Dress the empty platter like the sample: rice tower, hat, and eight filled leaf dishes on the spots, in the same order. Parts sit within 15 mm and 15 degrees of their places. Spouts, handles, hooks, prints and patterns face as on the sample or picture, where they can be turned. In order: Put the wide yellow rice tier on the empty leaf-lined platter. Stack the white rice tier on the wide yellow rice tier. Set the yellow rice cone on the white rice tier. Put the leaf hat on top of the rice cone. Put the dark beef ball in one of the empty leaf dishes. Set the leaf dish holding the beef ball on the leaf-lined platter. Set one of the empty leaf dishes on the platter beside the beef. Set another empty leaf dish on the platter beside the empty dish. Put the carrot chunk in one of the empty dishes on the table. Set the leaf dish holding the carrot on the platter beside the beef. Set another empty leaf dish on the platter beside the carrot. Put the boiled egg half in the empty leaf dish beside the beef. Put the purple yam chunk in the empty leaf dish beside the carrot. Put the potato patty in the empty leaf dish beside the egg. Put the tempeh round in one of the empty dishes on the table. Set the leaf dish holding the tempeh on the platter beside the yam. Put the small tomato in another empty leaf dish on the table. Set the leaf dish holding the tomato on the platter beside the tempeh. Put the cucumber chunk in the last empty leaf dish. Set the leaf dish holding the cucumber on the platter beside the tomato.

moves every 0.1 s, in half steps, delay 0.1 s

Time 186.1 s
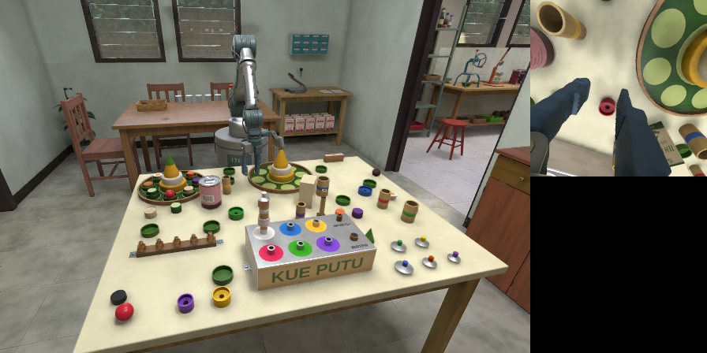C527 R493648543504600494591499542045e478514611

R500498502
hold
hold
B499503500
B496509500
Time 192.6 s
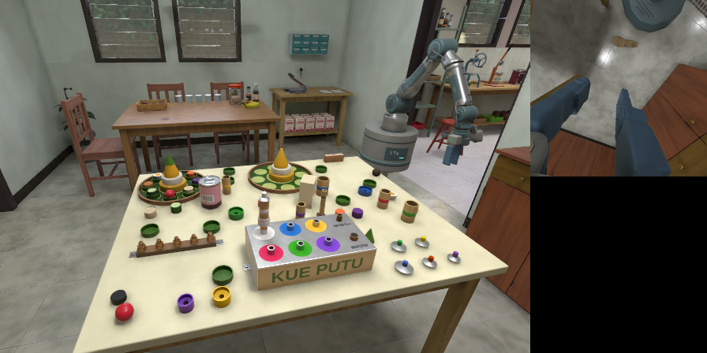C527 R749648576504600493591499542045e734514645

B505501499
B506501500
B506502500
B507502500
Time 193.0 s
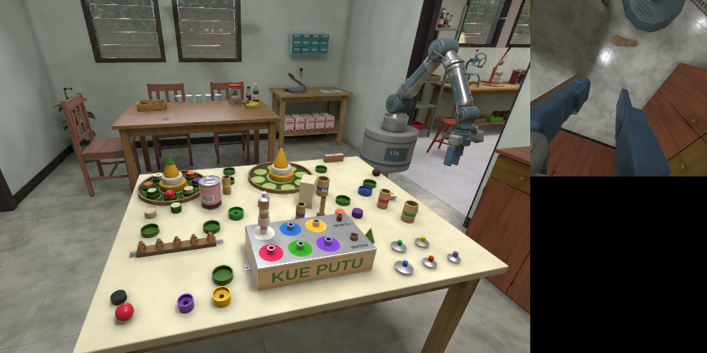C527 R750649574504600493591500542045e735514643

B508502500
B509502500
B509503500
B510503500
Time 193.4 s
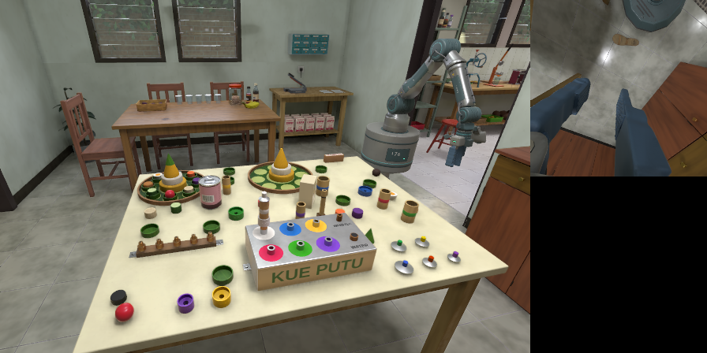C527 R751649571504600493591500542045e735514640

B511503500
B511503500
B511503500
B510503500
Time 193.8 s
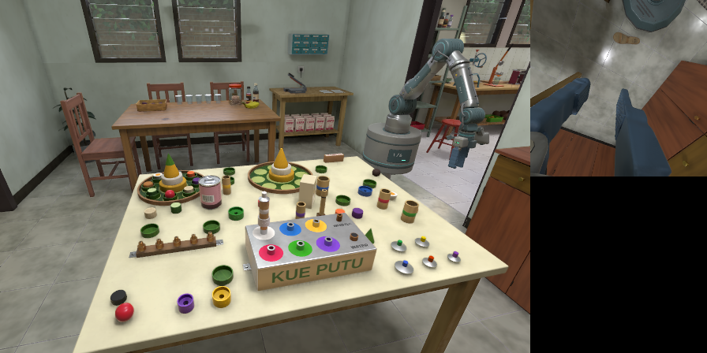C527 R752649567504600493591499542045e736514635

B510503500
B510503500
B511502500
B510502500
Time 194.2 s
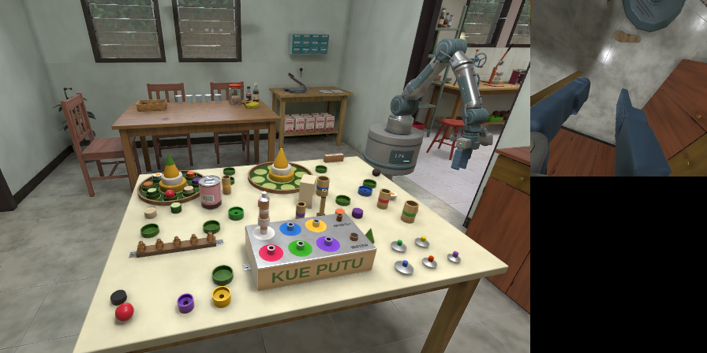C527 R753649563504600493591500542045e737514631

B509503500
B508503500
B508502500
B507501500
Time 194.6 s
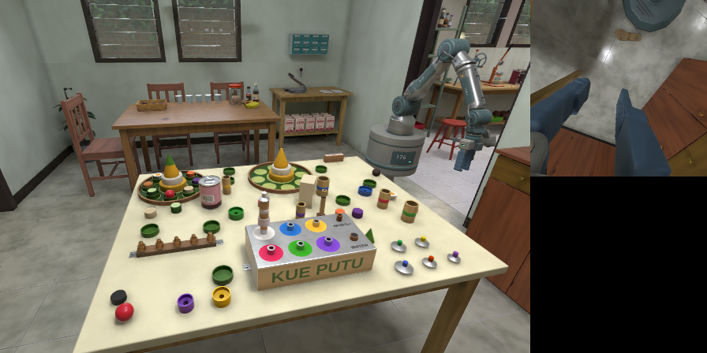C527 R754649559504600493591499542045e738514627

B506501500
B505502500
B504502500
B503501500
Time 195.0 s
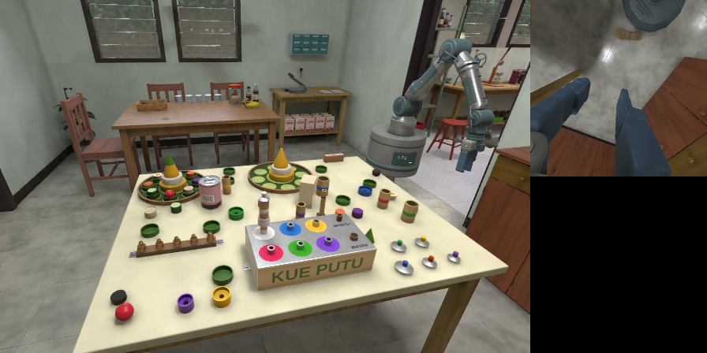C527 R754649556504600493591499542045e739514624

hold
hold
hold
hold
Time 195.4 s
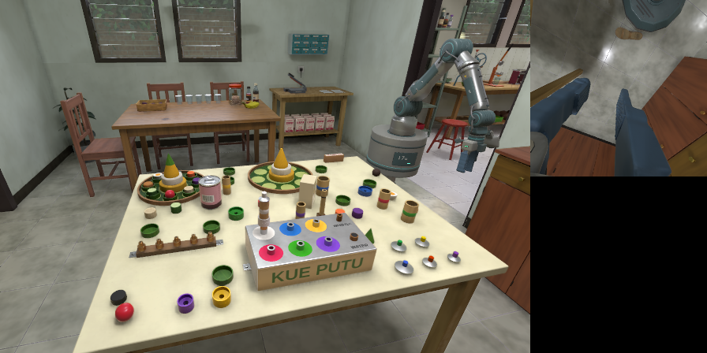C527 R754649555504600493591499542045e739514624

hold
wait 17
R498492502
R498488502
hold
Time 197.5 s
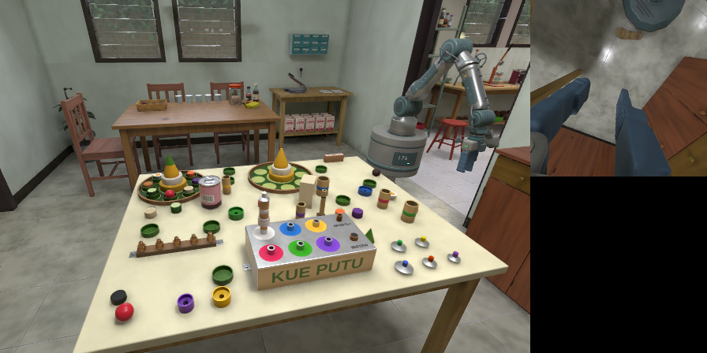C527 R754648555504600493591499542045e739514624

hold
R500498502
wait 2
B497495500
B491487500
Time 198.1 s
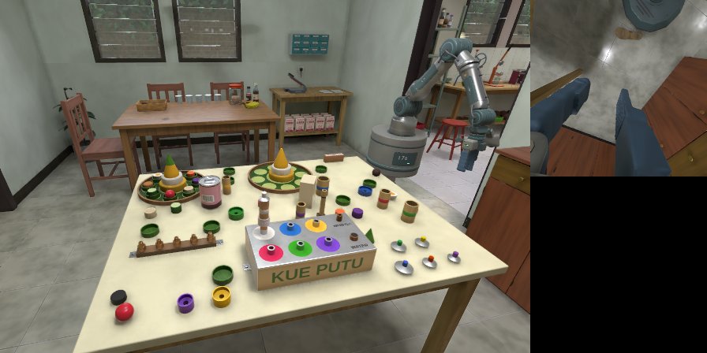C527 R754647555504600493591500542045e739513624

B485477500
B479468500
B474459500
B469453500
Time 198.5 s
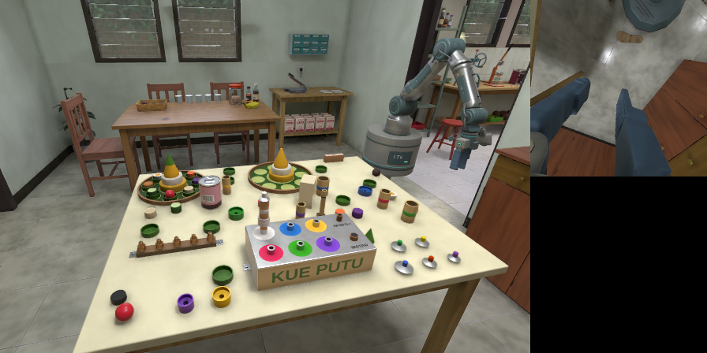C527 R744647562503600494591500542045e726513633

B466447500
B463444500
B462441500
B462441500
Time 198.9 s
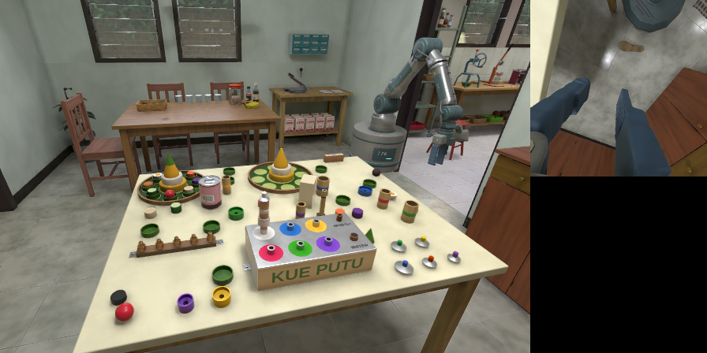C527 R726647575503600493591500542045e710513645

B463443500
B465446500
B468450500
B472456500
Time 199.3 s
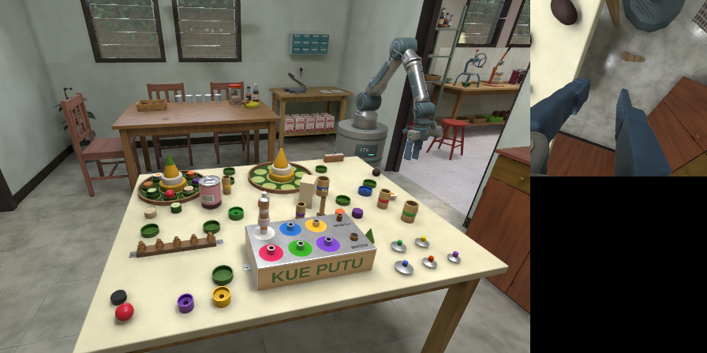C527 R702647592504600493591499542045e687513661

B476464500
B482473500
B488483500
B495492500
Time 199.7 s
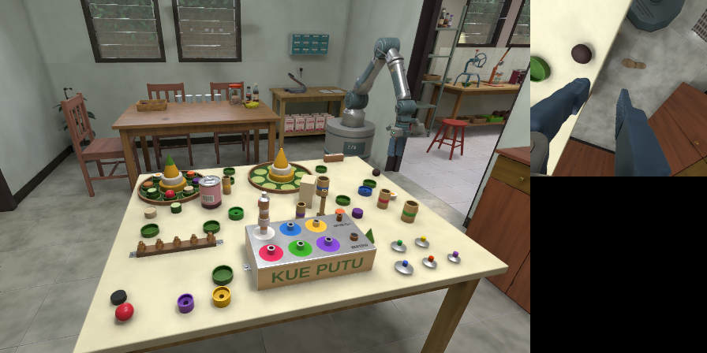C527 R687647602504600493591499542045e672514671

B501495500
B505490500
B509481500
B513472500
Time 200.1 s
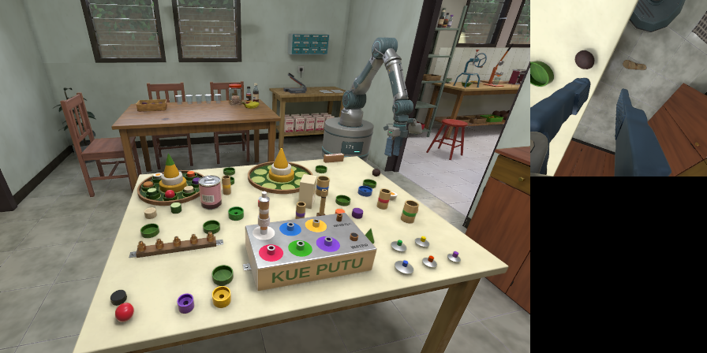C527 R684648603503600493591500542045e668514672

B516464500
B519456500
B522450500
B525445500
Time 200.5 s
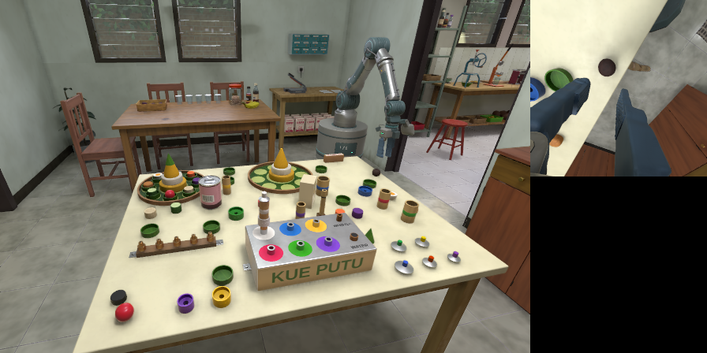C527 R669647597503600493591500542045e654514666

B527440499
B528436499
B529434499
B530433500
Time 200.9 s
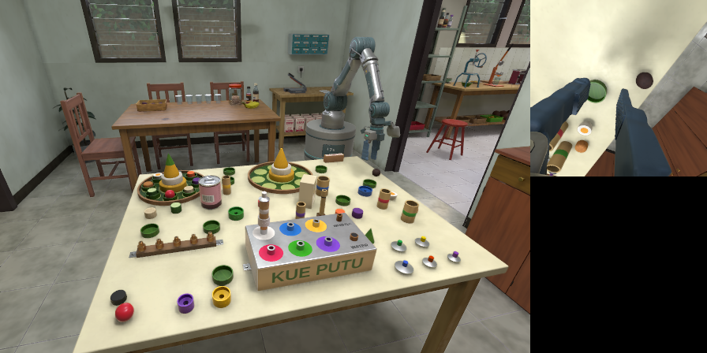C527 R644647587503600493591500542045e629513656

B530433500
B530434500
B528437499
B527440499
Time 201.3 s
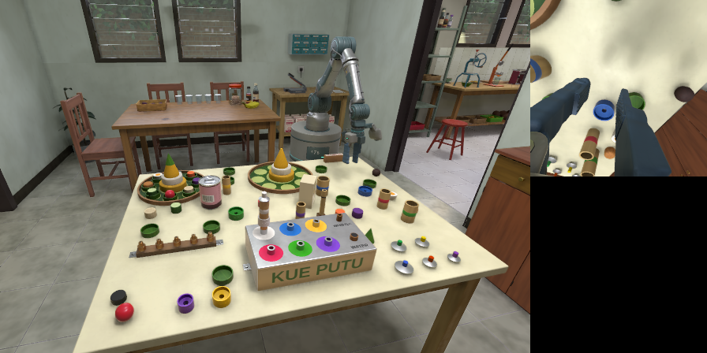C527 R616647576504600493591499541045e601513645

B524444499
B522450500
B519457500
B517464500
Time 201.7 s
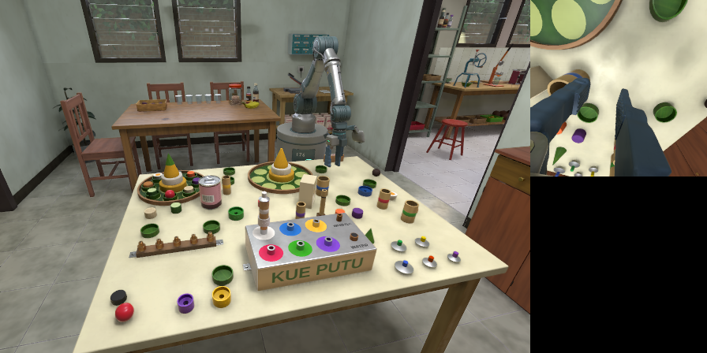C527 R592647566504600493591499541045e577513636

B513471500
B509480500
B505489500
hold
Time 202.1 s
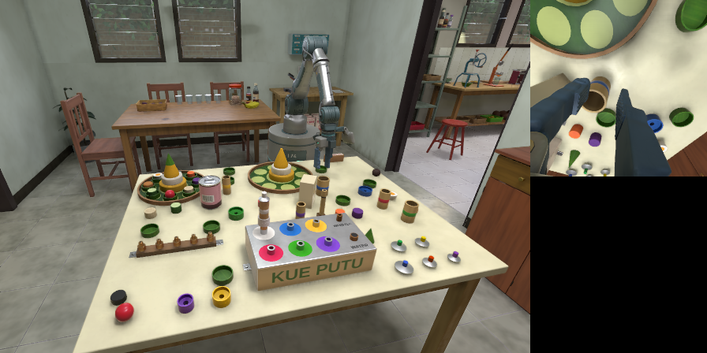C527 R579647561504600494591499541045e564513630

hold
hold
hold
hold
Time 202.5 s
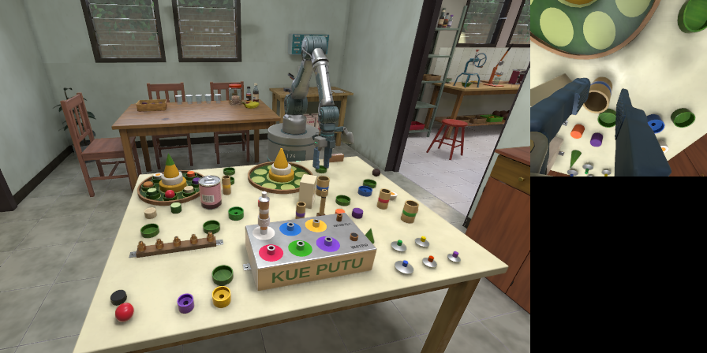C527 R579647561504600493591500541045e563513630

R500490496
R503480488496502500500
R510476465492504498500
R515478441486506495500
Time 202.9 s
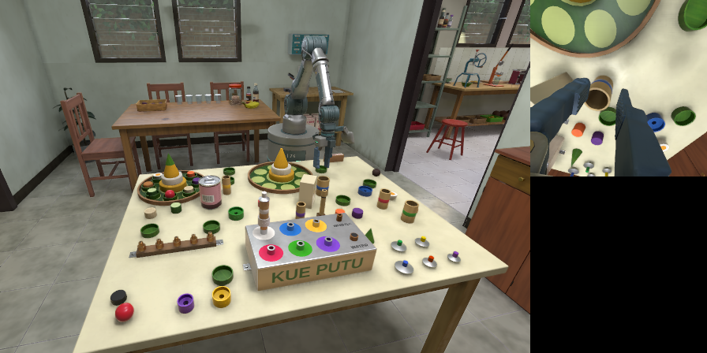C527 R579646559504600493591500541045e563513630

R523484417482506493500
R526488401478508493500
R528492395476510491500
R528496393476510491500
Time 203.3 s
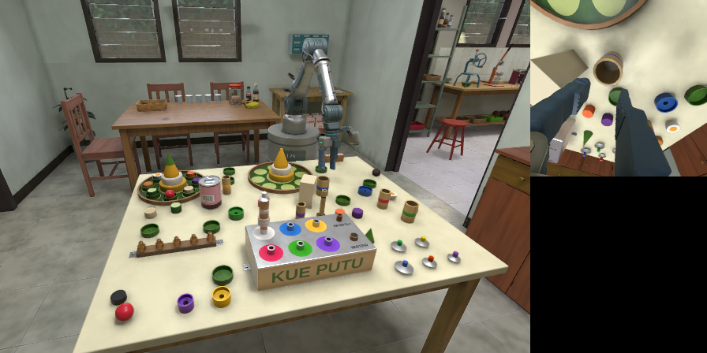C527 R583643543507598481593500537045e564516626

R528500395476510491500
R528504393476510491500
R528504393474508491500
R528506393475508489500
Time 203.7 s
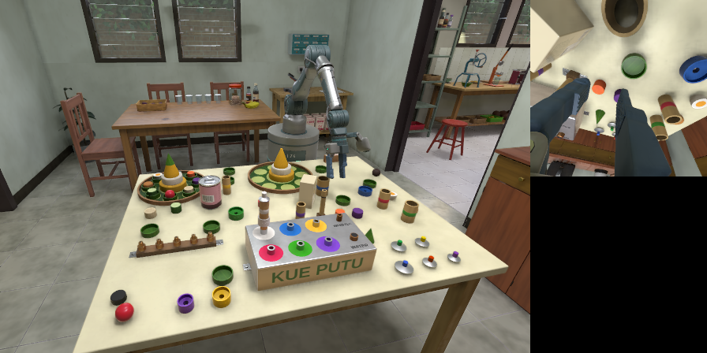C527 R590644518511593464596499529045e567527615

R528506395475508489500
R528508395477508489500
R528510395477508489500
R528512397477508487500
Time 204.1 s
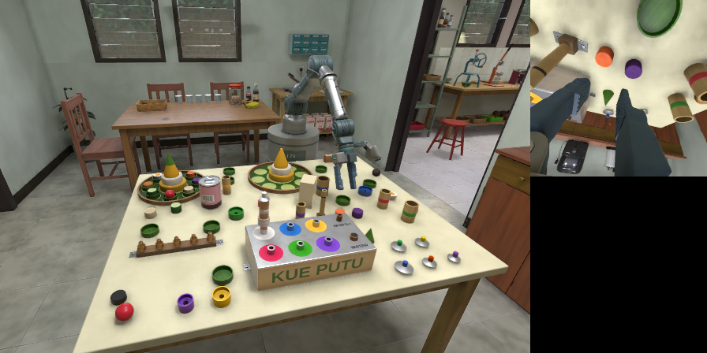C527 R596646499515586451597497524045e569536608

R528514397475508487500
R528514397475508487500
R528518397477508487500
R528520401477508487500
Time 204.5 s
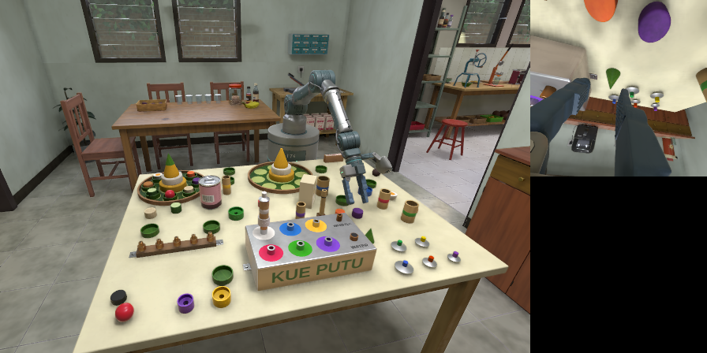C527 R602650474519575436598491519045e572557596

R523520415481506489500
R518518435482504491500
R510514459
R505512478492500498500
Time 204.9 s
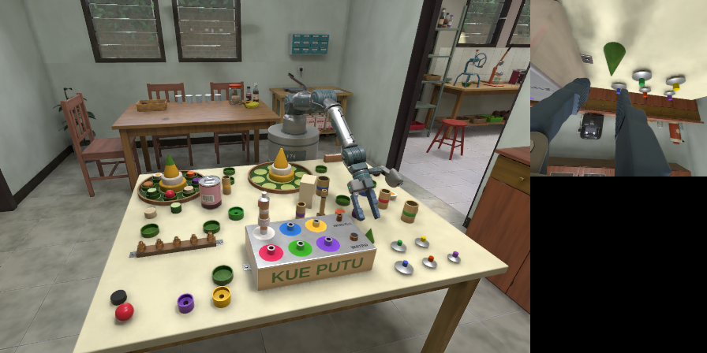C527 R606654459521566428598486516045e573572591

R502504492
hold
hold
hold
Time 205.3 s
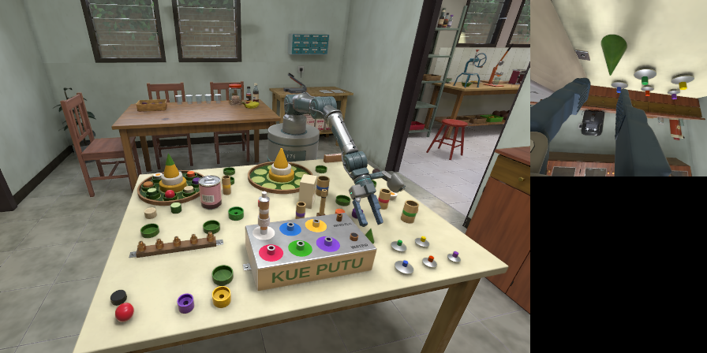C527 R607656455522564426598486517045e574578590

R498506504
R498518504
R500536502498502498500
R500548500
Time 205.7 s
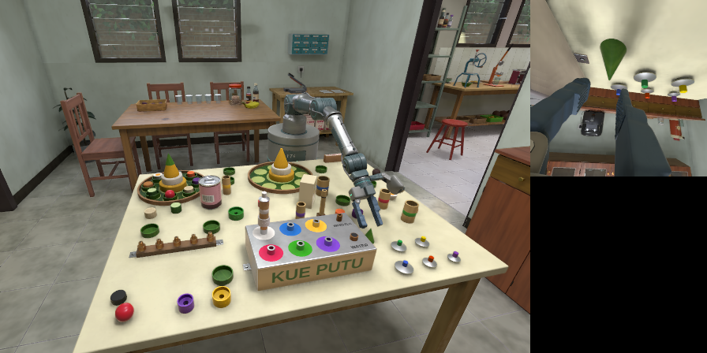C527 R608660455522563426598486516045e574582590

R498550502
R496538504
R494524506
R494516506
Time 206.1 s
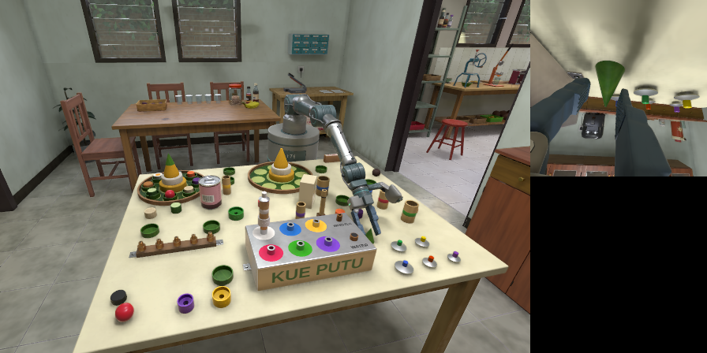C527 R608669455521563425598485516045e574588589

R494508504
R496500504
hold
R498496506500500500487
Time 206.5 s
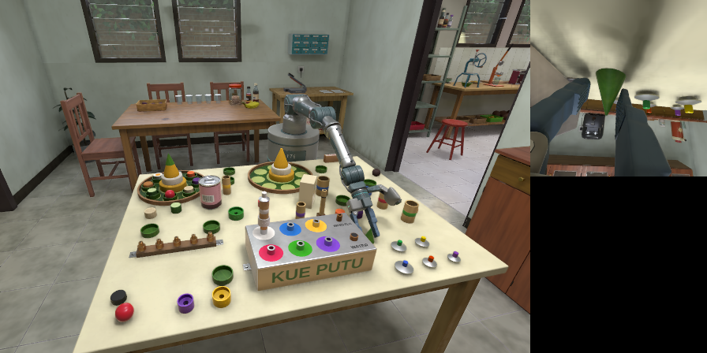C527 R607671455521563425598485516045e574591589

hold
hold
hold
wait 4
R496496506
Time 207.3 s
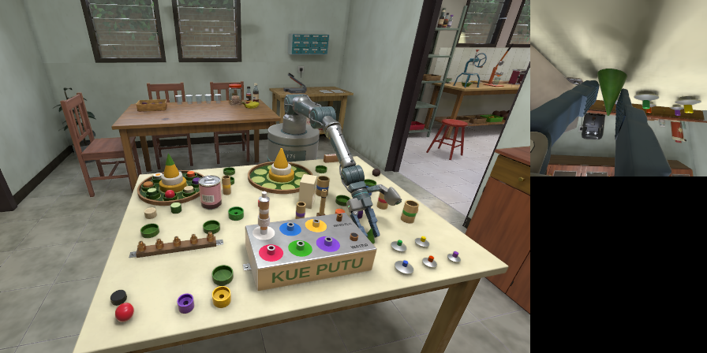C527 R607671455521563425598485516032e574590589

hold
R496496506
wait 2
R496496506500500500503
hold
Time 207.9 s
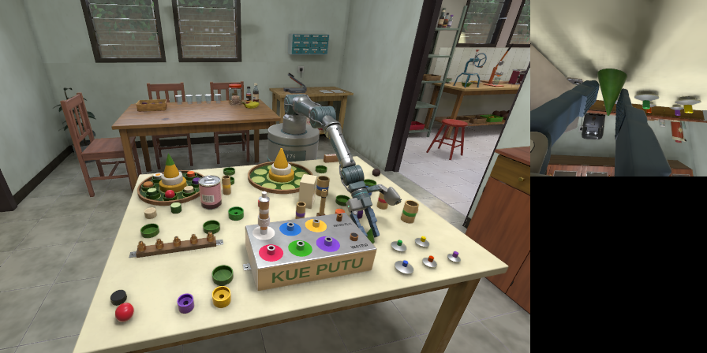C527 R607671455521563425598485516032e574590589

hold
R498496504
hold
hold
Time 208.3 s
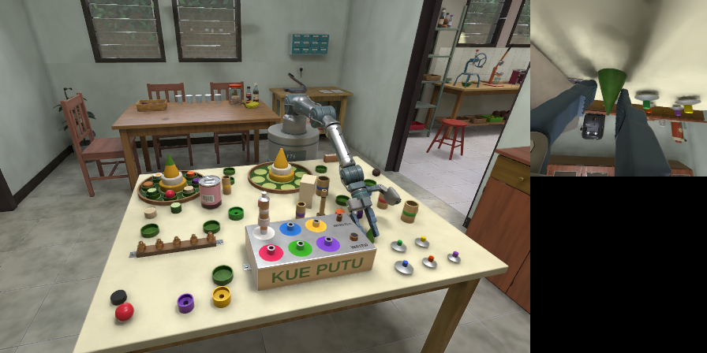C527 R607671455521563425598486516035e574590589

hold
hold
hold
R498496504500500500495
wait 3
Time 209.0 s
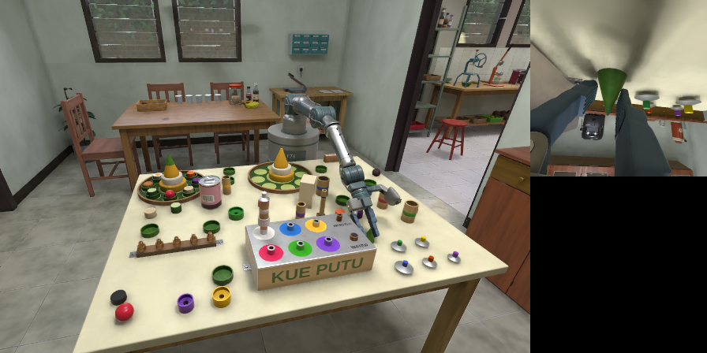C527 R607671455521563425598486516032e574590589

hold
hold
R498484506
R496468506
R496440506
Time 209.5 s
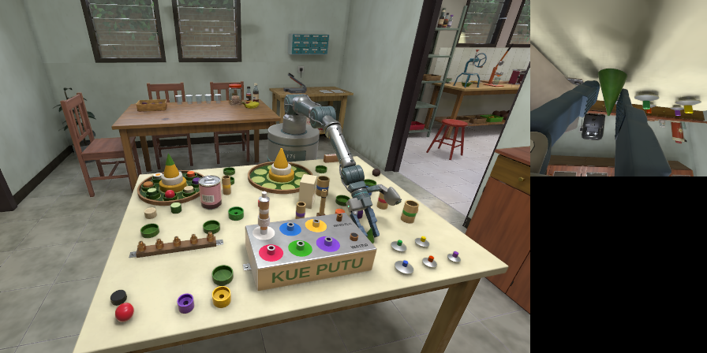C527 R607671455521563425598486515031e574589589

R493422510
R491400516500498498500
R484394527500496500500
R474398543500494500500
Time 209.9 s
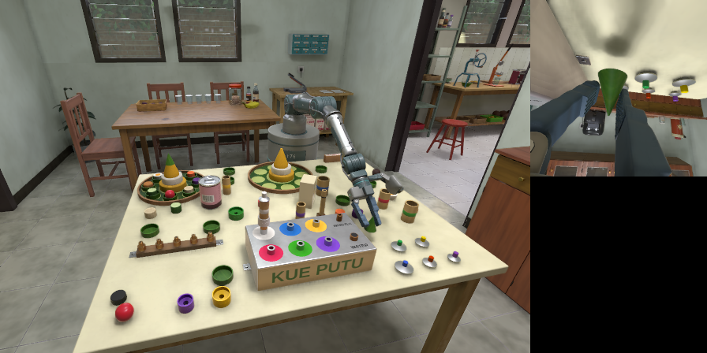C527 R606653457522563425598485516031e572570592

R467414556500494500500
R463436560502494500500
R463456560502494500500
R462470562500492500500
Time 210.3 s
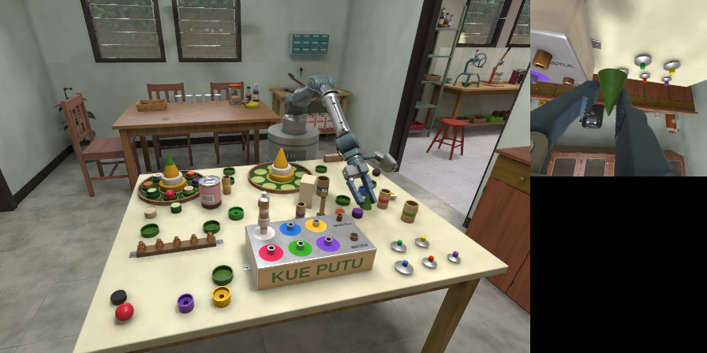C527 R601638466524563426597486520031e569553597

R462474564500492500500
R456474574500492500500
R453474585502490500500
R446476597502490500500
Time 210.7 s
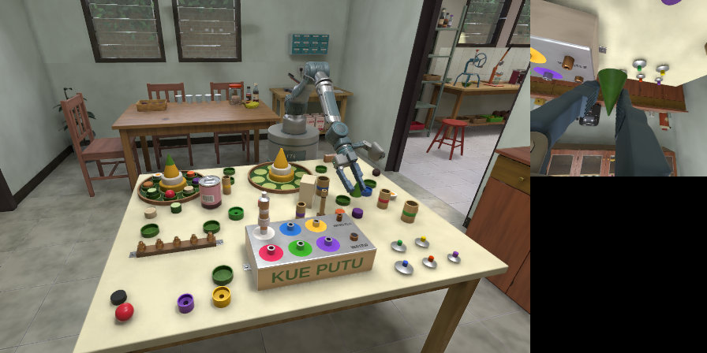C527 R592631480529563427596485526031e562535608

R442478601500488500500
R440482605500488500500
R442486603502488500500
R442488603502488500500
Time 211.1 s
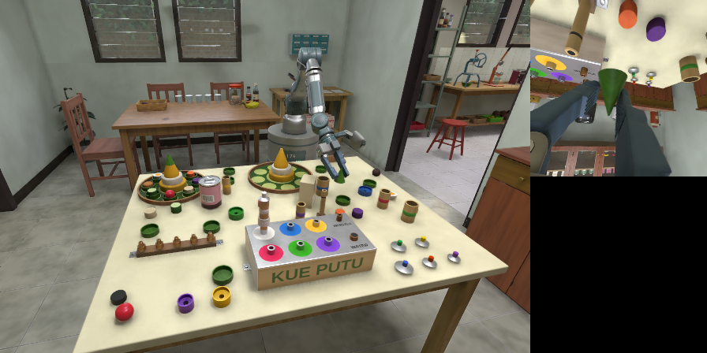C527 R582627497534562429594486532031e556524616

R442488603502488500500
R442488605502488500500
R442490603502488500500
R442492603502488500500
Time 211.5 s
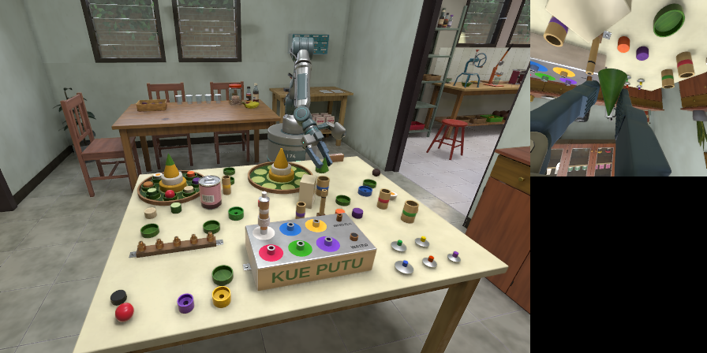C527 R570624518539562432591486539031e548514628

R442494603502486500500
R442494603502486500500
R442494603502488500500
R442494603502488500500
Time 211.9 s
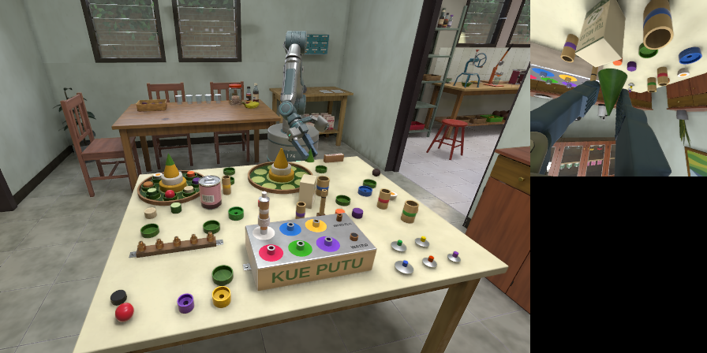C527 R558622539545562436587485547031e541507639

R444494605502488500500
R442494603502488500500
R442496603502488500500
R442498603504486500500
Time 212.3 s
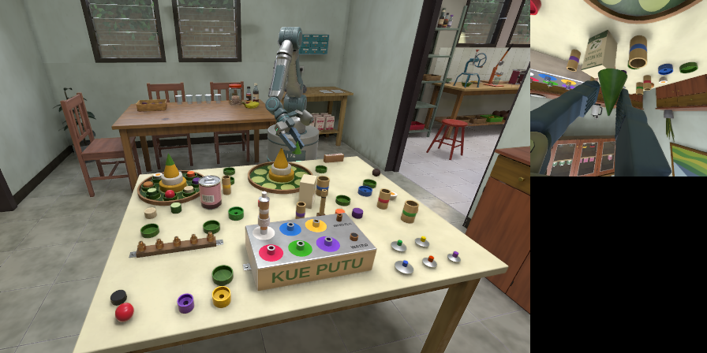C527 R546620560550562439583485554031e536503651

R444500603504486502500
R449502593502488502500
R457504582502490500500
R469508558
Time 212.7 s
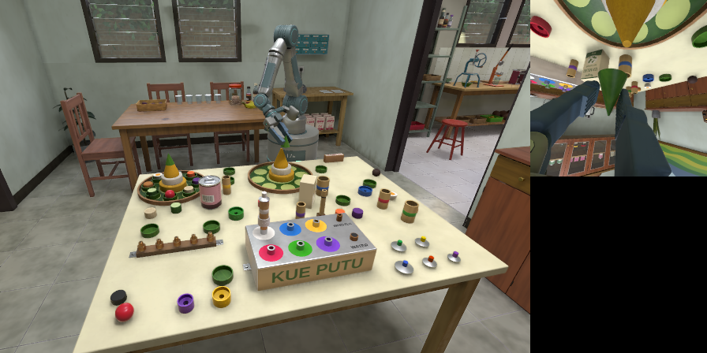C527 R534620580555562444578486561031e531501659

R482510535504496500500
R495508516
R500502506
hold
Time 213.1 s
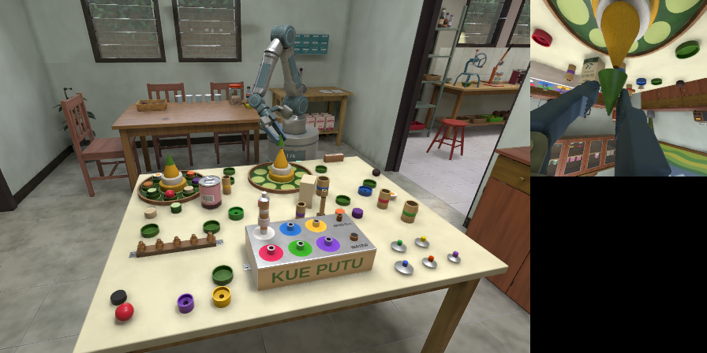C527 R529622588557563446576485563031e527501661

hold
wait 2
R504498502
R506500500
hold
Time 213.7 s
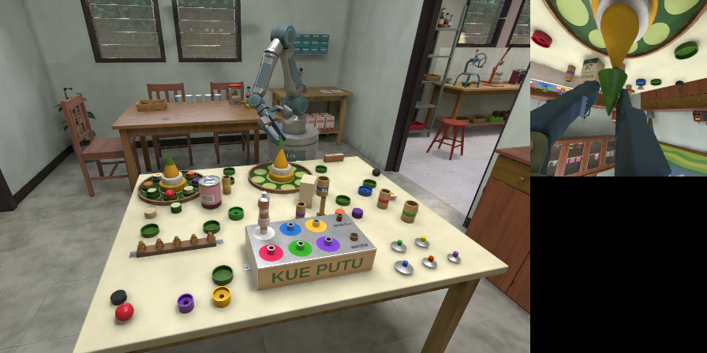C527 R529622588557563447576484563031e528501661

hold
hold
R506506502
R508518500
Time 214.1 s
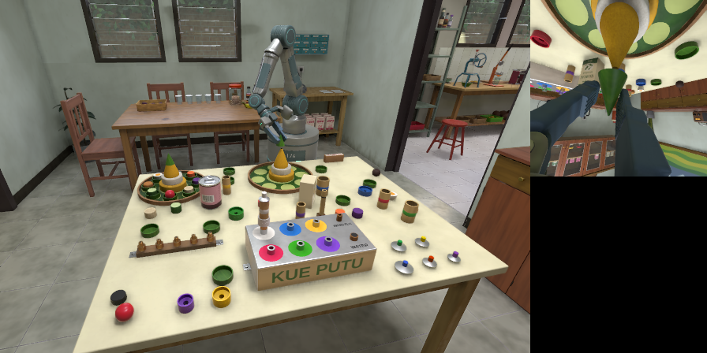C527 R530622588557563447576485563031e527501661

R510534499498500500500
R508544498
R506544500
R504534502
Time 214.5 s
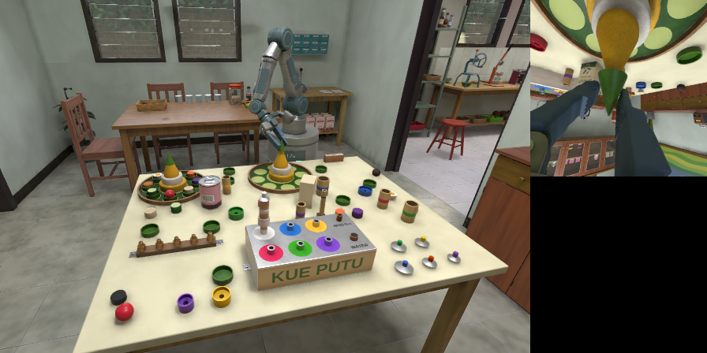C527 R531630587557562446576485563031e523504656

R504524504
R504518504500500502508
R502510502
hold
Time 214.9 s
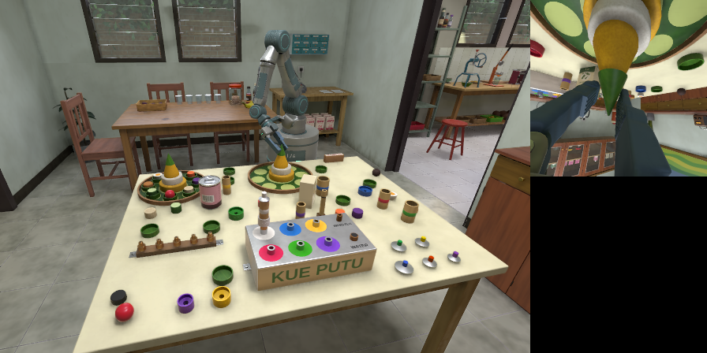C527 R531635587557562446576485563032e520507651

hold
hold
hold
hold
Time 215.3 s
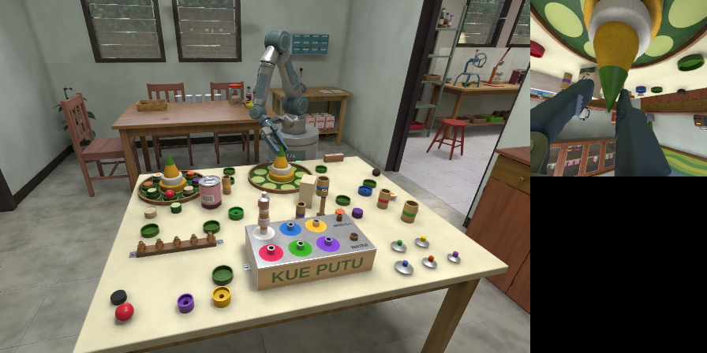C527 R531635587556563446576485563039e519507651

hold
R504488504
R506472504
R512448505
R520428505502500500500
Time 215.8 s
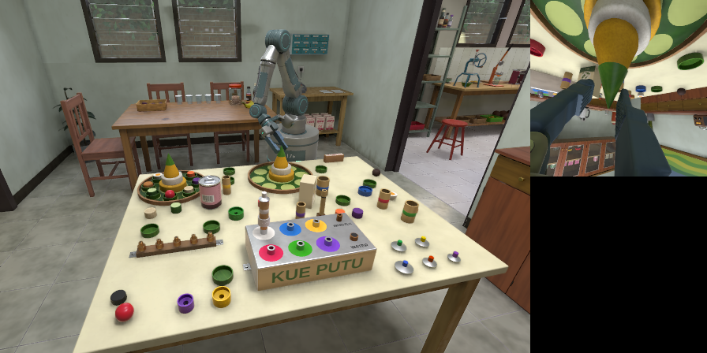C527 R532632587556563446576485563039e523504655

R542420506506502502500
R566426508510502507500
R592448509516504509500
R606472510518504507500
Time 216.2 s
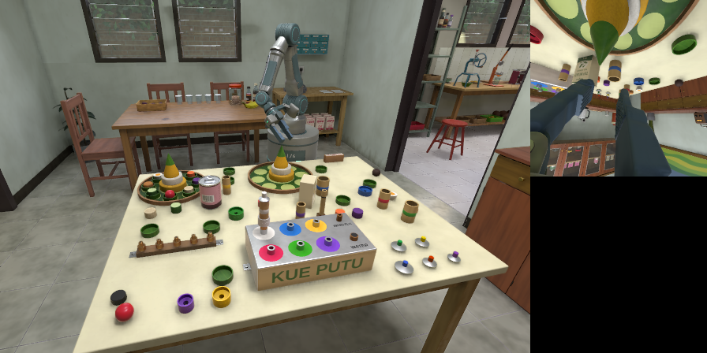C527 R539618588554566448577485561039e537498667

R612492510518504507500
R612506510518506509500
R611514512518506509500
R611522514518506509518
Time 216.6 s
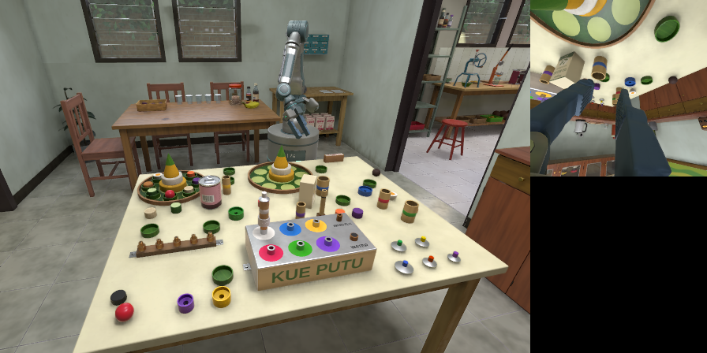C527 R561616590547576456581482556039e549495678

R609528512518504507500
R610532510518504507500
R608534510518506509500
R607534512518506509500
